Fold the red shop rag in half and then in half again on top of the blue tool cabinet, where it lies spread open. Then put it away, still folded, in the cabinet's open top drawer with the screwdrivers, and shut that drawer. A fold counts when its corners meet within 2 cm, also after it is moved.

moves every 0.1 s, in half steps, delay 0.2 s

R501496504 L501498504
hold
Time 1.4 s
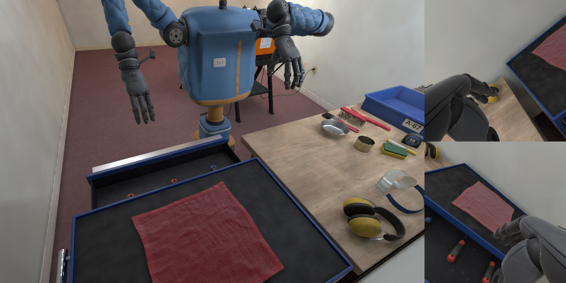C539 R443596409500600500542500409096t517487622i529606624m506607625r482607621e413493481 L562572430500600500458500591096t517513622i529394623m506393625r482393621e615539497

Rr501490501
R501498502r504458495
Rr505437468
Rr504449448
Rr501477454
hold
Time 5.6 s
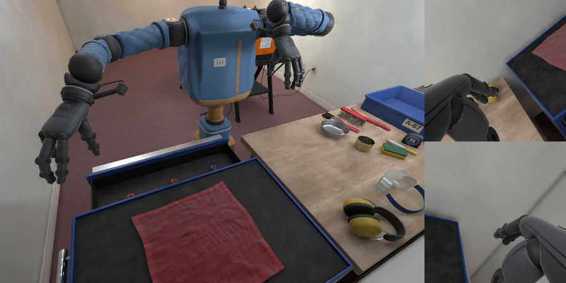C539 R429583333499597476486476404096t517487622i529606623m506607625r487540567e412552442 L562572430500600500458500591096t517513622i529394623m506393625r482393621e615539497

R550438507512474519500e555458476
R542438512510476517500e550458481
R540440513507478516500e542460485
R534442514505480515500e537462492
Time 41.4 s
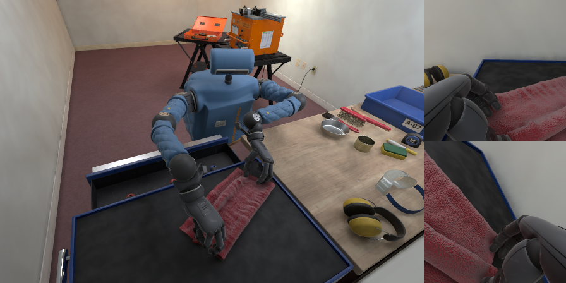C539 R500644318487596475577494436040t516519624i526575624m506575624r487540566e457613413 L542644376465579449428513568039t518481623i526425625m506425624r487460567e601614469

R496500509500500502500t500493499 L496500507m500496500
R496498509t500491499i501508500m500505500 L496500507500498500500t498510500i500496500m500496500
R496498509t500491500i501507500 L496500507
R496498509t500490500i501507500m500505500 L494500507502500500500t498510500i500496500m500496500
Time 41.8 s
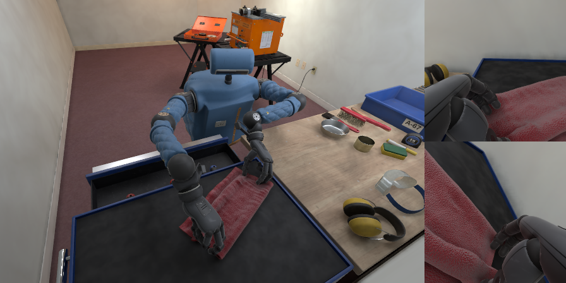C539 R499644318487596476577495437050t517514624i527581624m506580624r487540566e456613413 L541644377465578449428512568048t517486623i526421625m506421624r487460567e600614469

R496498509i501506500 L494500507
R496496507t500493500i501507500m500505500 L494500507t498509499i500496500m500496500
R496496507t500499500 L494500507500500502500
R496496509t500499500i501506499m500505500e502494500 L496502507t497508499i500496500m500496500
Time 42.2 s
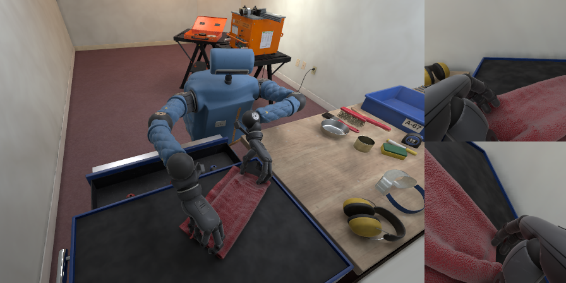C539 R497645320487596476577495437068t517503623i527589624m506585624r487540566e453613414 L540644377465579449427511568059t517493624i527417625m506417624r487460567e600614468

R496496509t500501500i500504499 L496502507500502500500
R496496509500502500500t500498500i501506500m500506500 L496500507t498508500i500496500m500495501
R496500509i500502500m500504500 L496502507t498506500
R496498507t500496500i500501500m500505500 L494502507502500500500t498507499i500496500m500496500
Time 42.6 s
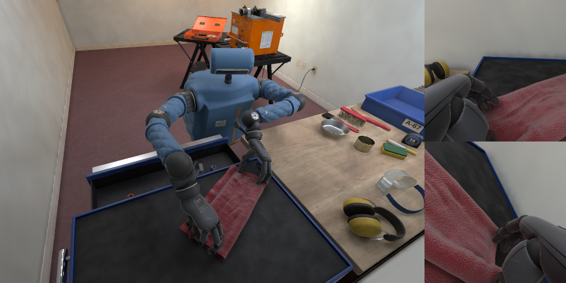C539 R496644320487596476577495437075t517501623i528596624m506591624r487540566e451611415 L539644378464578450427510568069t517498623i527413625m506413624r487460567e600614469

R496496507500502502500i500500501 L494500507
R496496509t500496500i500502501m500504500 L494500507500502500500t497507499i500496500m500496500
R496496509t500496500i500502500m500504500 L496500509
R496498509t500496500i500502500m500504500 L496502509t498507499i500496500m500495500
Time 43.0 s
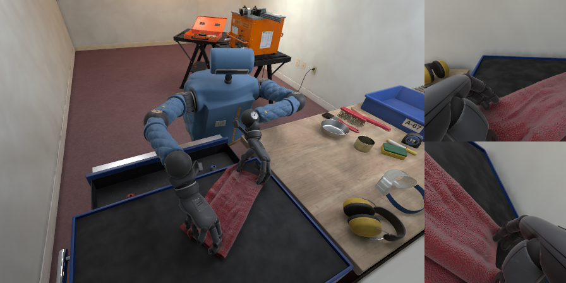C539 R496645321486596476576495436083t517498623i528598624m506596624r487540566e449611415 L539644379463579450427509568076t517502623i528409625m506409624r487460567e600614468

R498498510500502500500t500496500i500504500m500504500 L496502507500502500500t498505499m500497500
R498498508 L496502507t498504499
Lt497502500i500499500
Lt497501500
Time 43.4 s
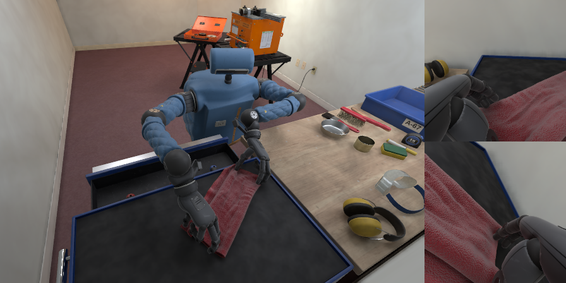C539 R495645322486596476576495435092t516493623i529602624m506600624r487540566e447611415 L538644379462578451428509569085t517506623i528405625m506404625r487460567e600614469

hold
Ri500499500 Lt499498500i500502500m500501500
Lt500492501i500504501m500504500r500500498
Lt500487502i500506501m500506500r500500497
